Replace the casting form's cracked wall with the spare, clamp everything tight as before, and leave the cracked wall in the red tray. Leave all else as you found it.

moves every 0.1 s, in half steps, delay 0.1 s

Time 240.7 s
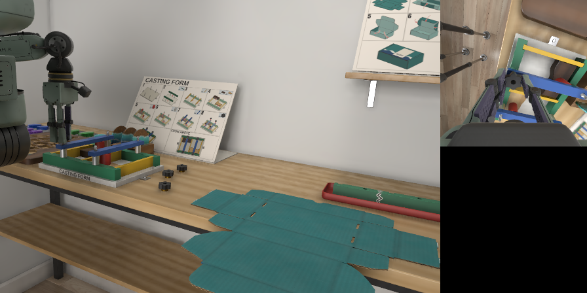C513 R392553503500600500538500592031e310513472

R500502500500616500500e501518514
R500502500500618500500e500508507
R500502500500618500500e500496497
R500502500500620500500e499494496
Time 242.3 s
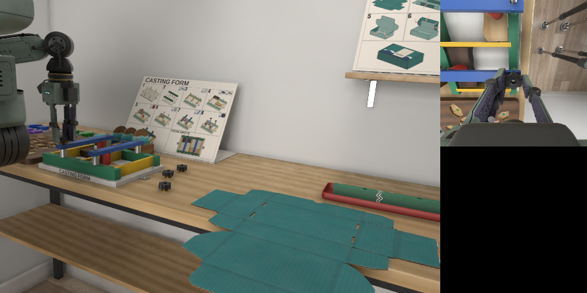C513 R392553502500600500445500416031e310515474

R500502503500618500500e496498495
R501502502500618500500e502496499
R501502502500618500500e499500498
R501502502499618498500e499500498
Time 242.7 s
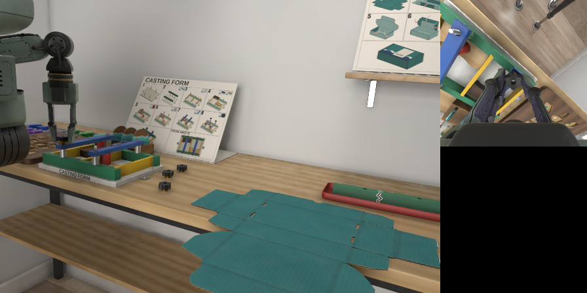C513 R392553503500600500400500498031e310515473

R501502502500618500500e500504503
R501502502500618500500e501528522
R501502502499618498500e501532522
R501502502499590498500e501522514
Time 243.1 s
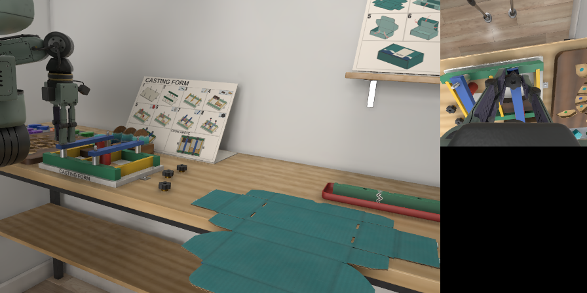C513 R392553503500600500433500574031e310519476

R500502500500548500500
hold
hold
R500502500500494500511
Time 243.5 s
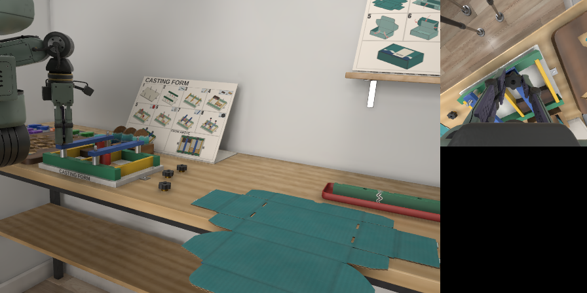C513 R392553503500600500450500587031e310520477

R500502500500480500500
R500502500500442500500e497462472
R502500499500404500500e496436452
R500498500500384500500
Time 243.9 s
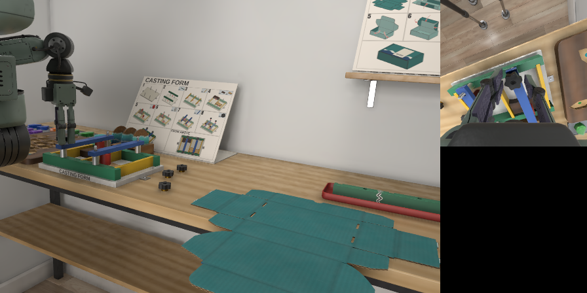C513 R392554503500600500421500561042e310513472

R500498500500378500500e502458466
R500500500500380500500e500484487
R500500500500382500500e499500498
R500500500500378500500e500504503
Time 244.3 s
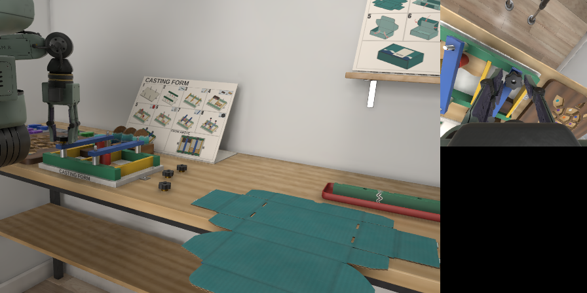C513 R392553503500600500403500477042e310507468

R500500500500380500500e500504503
R500500500500380500500e500500500
R500500500500380500500e500496497
R500500500500380500500e500496497
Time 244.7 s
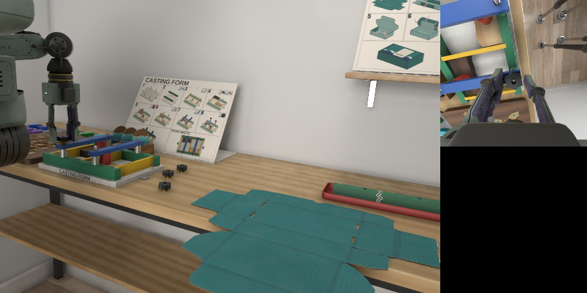C513 R392553503500600500446500416042e310508468

R500500500500380500500e500498500
R500500500500380500500e501500502
R500500500500382500500e501502502
R500500500500380500500e501502502
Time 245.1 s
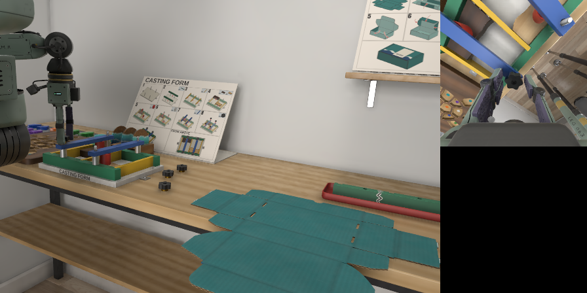C513 R392553503500600500540500408042e310507467

R500498500500378500500e500502503
R500498500500380500500e501500502
R500500500500380500500e502498499
R500500500499378498500e502496496
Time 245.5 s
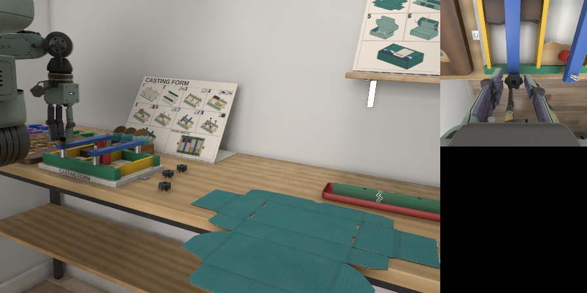C513 R392553503500600500596500472042e311507467

R500500500499378498500e500498497
R500500500500380500500e500500500
R500500500500380500500e501502502
R500500500500378500500e500504503
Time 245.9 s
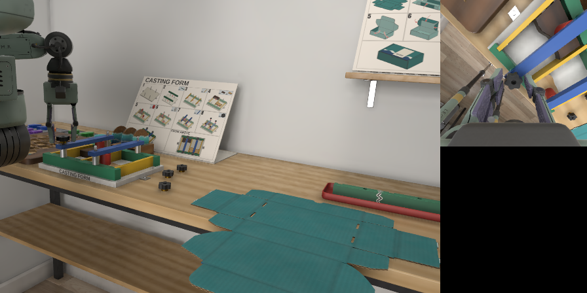C513 R392553503500600500588500548042e310507467

R500500500500390500500e500500500
R500500500500430500500
Re500500500
R500500500500496500500
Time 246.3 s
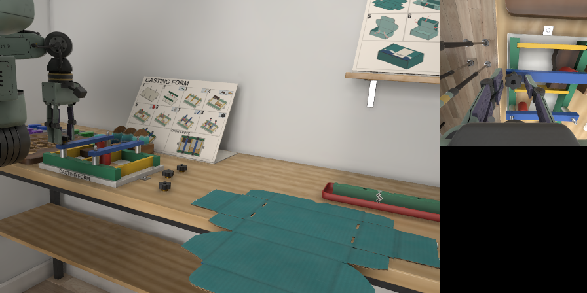C513 R392553503500600500542500591042e311506467

hold
hold
R500500500500506500460
R500500500500518500460
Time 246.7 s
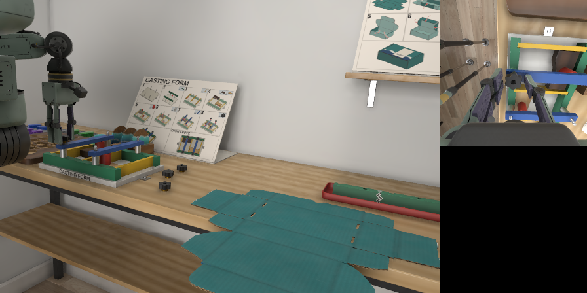C513 R392553503500600500543500590042e310507467

R500500500500558500460
R500500500500598500462e497552540
R500500500500618500500e501534527
R500500500500620500500e502510509
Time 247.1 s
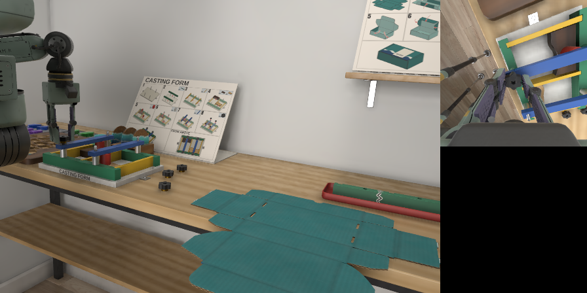C513 R392553503500600500586500550032e310515473

R500500500500620500500e500500500
R500500500500622500500e500496497
R500500500500622500500e500504503
R500500500500622500500e499508506
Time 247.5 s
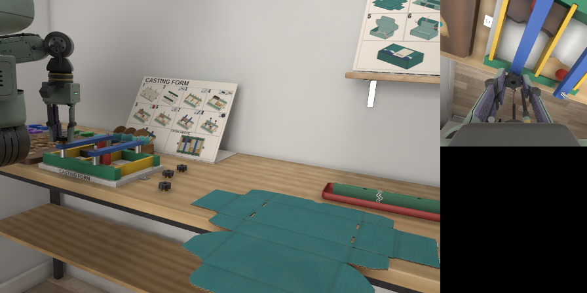C513 R392553503500600500597500476031e310514473

R500500500500620500500e501504504
R500500500500620500500e498502501
R498500501500618500500e499500498
R498500501500618500500e500496497
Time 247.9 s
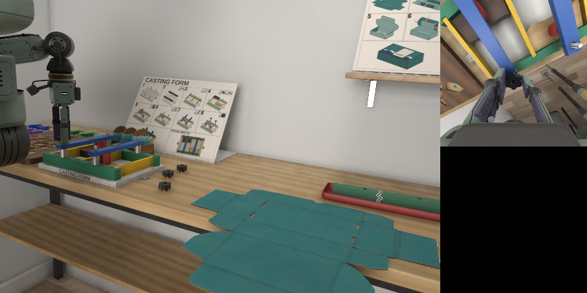C513 R392553503500600500534500406031e310515474

R498500501500622500500e499496496
R498500501500622500500e498498497
R498500501500620500500e499500498
R500500503500620500500e496500498
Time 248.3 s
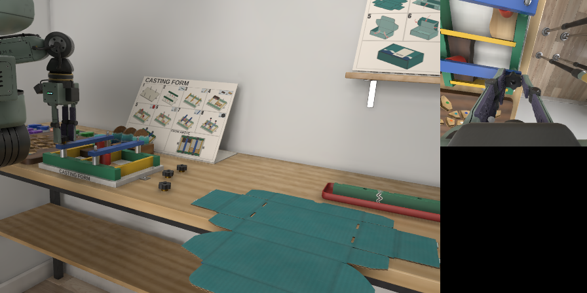C513 R392553502500600500448500414031e310515474

R500500503500620500500e497502500
R500500503500620500500e497502500
R500500503500620500500e499500498
R500500503500622500500e498498497
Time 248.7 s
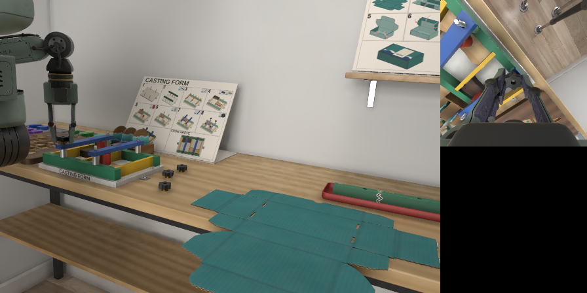C513 R392553502500600500401500484031e310515474

R501500502500622500500e498496497
R501500502499622498500e500518513
R501500502499622498500e501524517
R501500502500612500500e503526520
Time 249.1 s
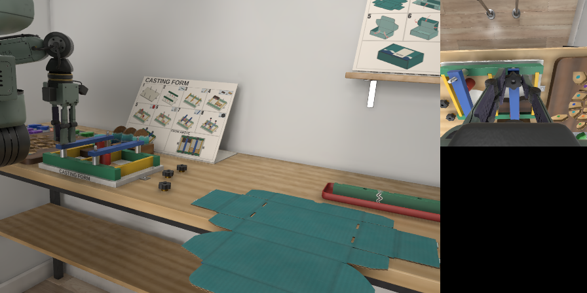C513 R392553503500600500419500558031e310516474

R501500502499572498500
R501500502499526498500
hold
hold
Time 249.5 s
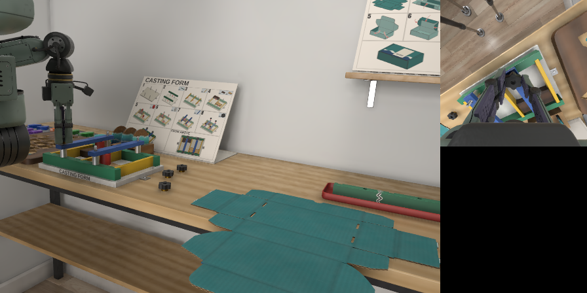C513 R392553503500600500451500587031e310521477

R503500500500494500511
R503500500500480500500
R500500500500440500500e495462471
R500500500500402497500e494436446
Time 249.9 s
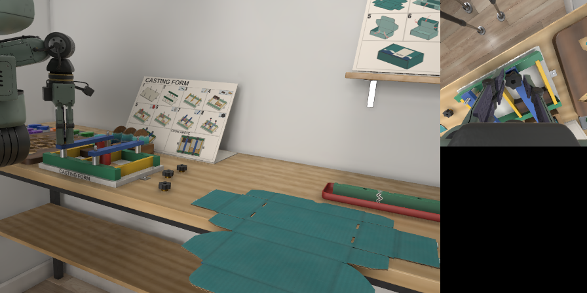C513 R392554503500600500434500575042e310517475

R500500500502384499500
R500500500500380500500e502452463
R500500500500378500500e502478483
R500498500499378498500e498504501
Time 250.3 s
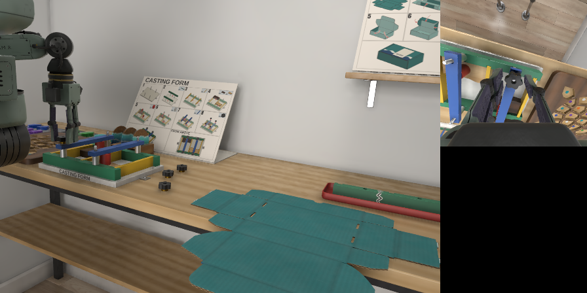C513 R392554503500600500400500498042e311507467

R500498500500380500500e498510507
R500500500500378500500e499506506
R500500500500380500500e500500500
R500500500500378500500e500496497
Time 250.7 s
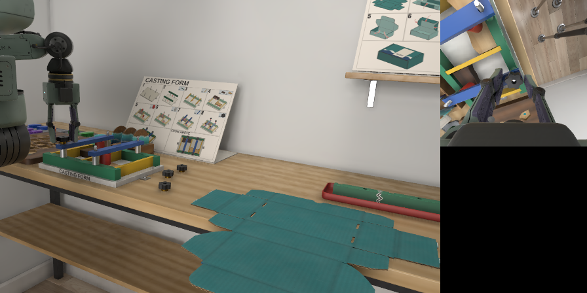C513 R392553503500600500429500430042e310508468

R500500500498378501500e500494497
R500500500498378501500e499496498
R500500500500380500500e499500498
R500500500500380500500e497502500
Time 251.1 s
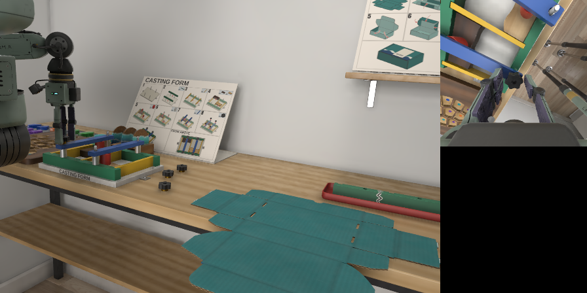C513 R392553503500600500521500402042e311507468

R500500500500378500500e498502501
R500500500500380500500e498502501
R500500500500380500500e500500500
R500500500500380500500e500498497
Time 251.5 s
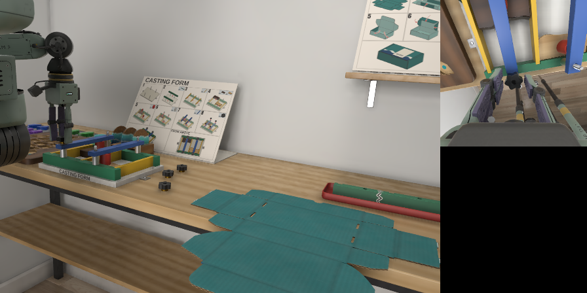C513 R392553503500600500584500445042e310507468

R500500500500378500500e500506503
R500500500500378500500e499508506
R500500500500380500500e500502503
R500500500500378500500e500496497
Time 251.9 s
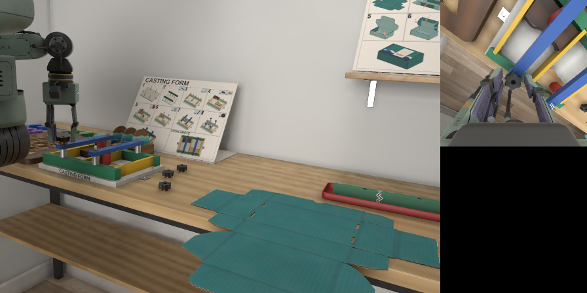C513 R392553503500600500592500540042e310508468

R500500500500378500500e499500498
R500500500499386498500e498510504
R500500500499426498500e499510506
R500500500500472500500
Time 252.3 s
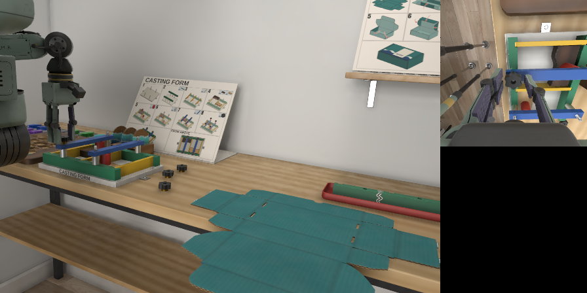C513 R392553503501600500543500590042e310508468

hold
R500500500500500500500
R500500500500500500460
R500500500500506500460
R500500500500520500460
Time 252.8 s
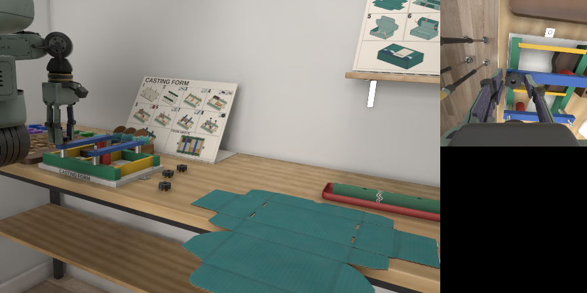C513 R392553503500600500538500592040e310508468

R500500500500558500463
R500500500500596500500e498544534
R500500500500618500500e501526522
R500500500500622500500e500508507
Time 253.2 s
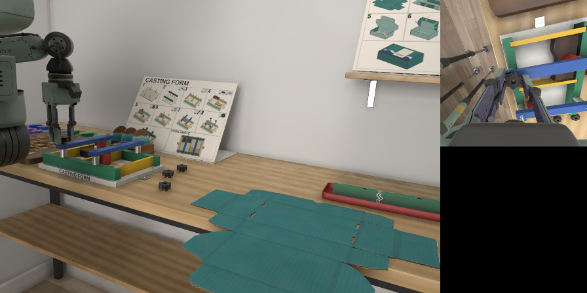C513 R392553503500600500571500571032e310514473

R500500500500624500500e501502502
R500500500500622500500e501500502
R500500500500620500500e500498500
R500500500500622500500e499496498
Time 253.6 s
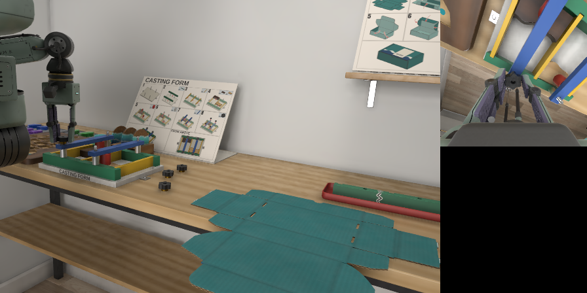C513 R392553503500600500598500479031e310515474

R498500501500622500500e499496496
R498500501500622500500e500496497
R498500501502622499500e502500499
R498500501502620499500e498506501
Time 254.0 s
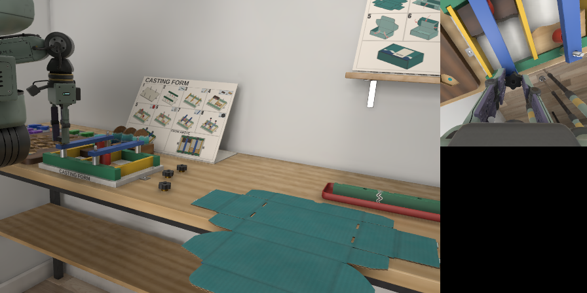C513 R392553503500600500554500416031e310515474

R498500501500620500500e498504501
R500500503500622500500e497502500
R500500503500622500500e499500498
R501500502500622500500e499498498
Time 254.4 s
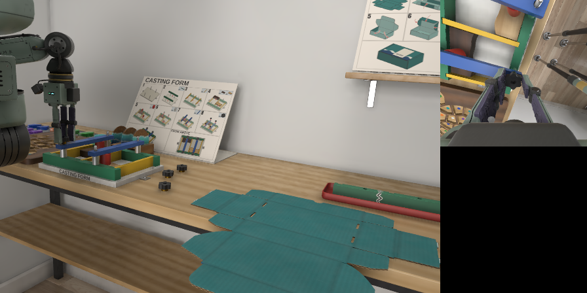C513 R392553502499600500460500408031e310515474

R501500502499624498500e498498497
R501500502499620498500e498498497
R501500502500622500500e499498498
R501500502500622500500e498502501
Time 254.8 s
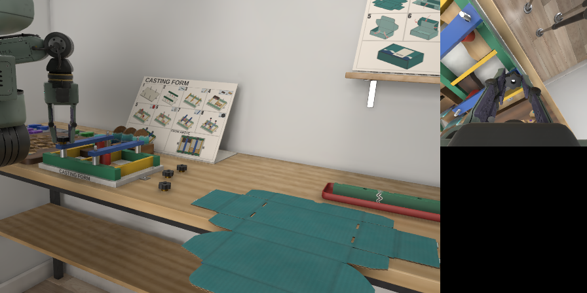C513 R392553503500600500404500473031e310515473

R501500502499624498500e500504503
R501500502499622498500e500506503
R501500502499622498500e501532522
R500500500499612498500e505556539
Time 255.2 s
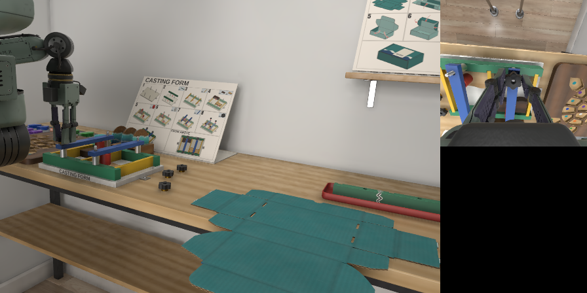C513 R392553503500600500413500549031e310515474

R500500500499572498500
R500500500499530498500
hold
hold
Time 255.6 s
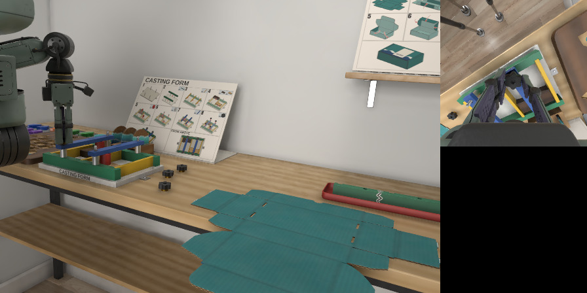C513 R392554503500600500451500587031e311523479

R500500500499492498511
R500500500499480498500
R500500500500442500500e494462472
R500500500500404500500e495436454
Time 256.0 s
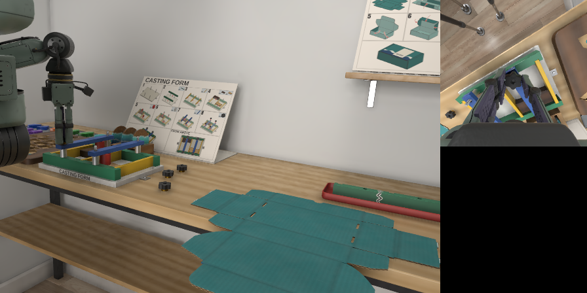C513 R392554503500600500446500584031e311523479

R500500500499386498500e499428446
R500500500500382500500
R501500502500382500500e504460472
R500500500500384500500e501490492
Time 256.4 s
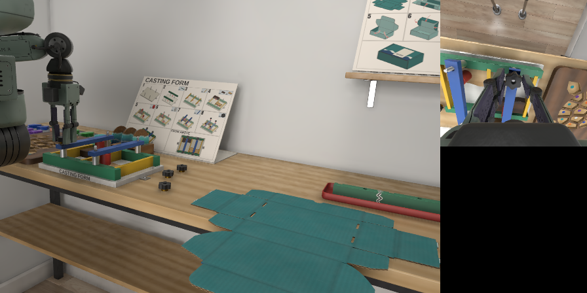C513 R392554503500600500401500513041e310507468

R500500500500380500500e500502500
R500498500500380500500e500504503
R502498499500380500500e500502503
R500500500500380500500e500502503
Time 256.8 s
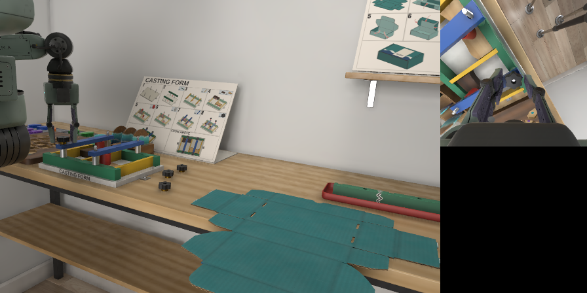C513 R392553503500600500419500441042e310507468

R500502500500380500500e501502502
R500500500500380500500e500500500
R500500500500382500500e502496499
R500500500500382500500e502496499
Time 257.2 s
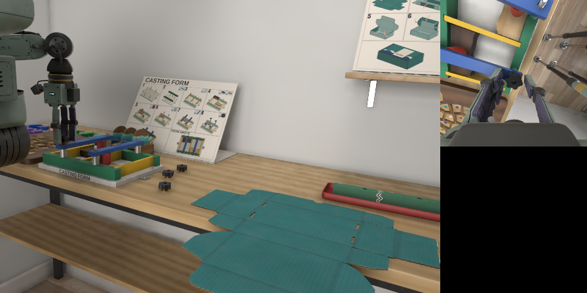C513 R392554503500600500495500400042e310508468

R500500500498380501500e498500501
R500500500500380500500e500504503
R500500500500380500500e500504503
R500500500500382500500e498504501
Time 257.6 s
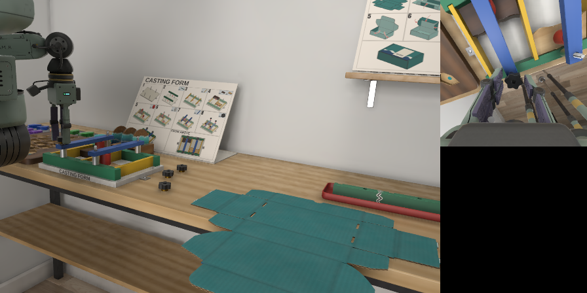C513 R392553503500600500573500432042e311507468

R500500500499380498500e500502500
R500500500500382500500e499500498
R500500500500380500500e500496497
R500500500500382500500e499498498
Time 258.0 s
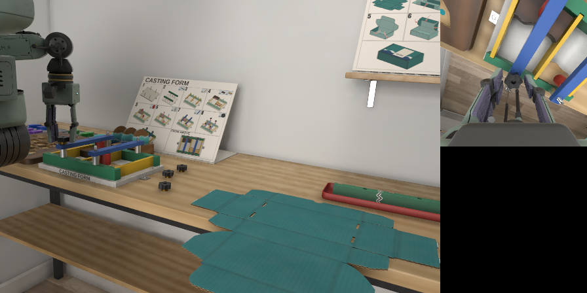C513 R392553503500600500599500511042e310508468

R500500500500380500500e500500500
R500500500500388500500e499508506
R500500500500428500500e499512508
R500500500500472500500
